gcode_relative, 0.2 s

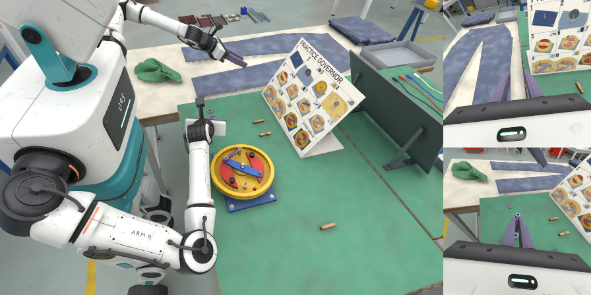R 354 223 108, 14 82 -56, 99 -17 0, 10. L 498 549 157, 79 20 -58, 25 -97 0, 39. Base. Camera 359 -446 735, 3 65 -76, 100 -5 0

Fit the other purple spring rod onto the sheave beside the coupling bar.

T1 G91 G1 X20.4 Y-40.6 Z9.4 A0.2 B-0.2 C-5.2 S0.2
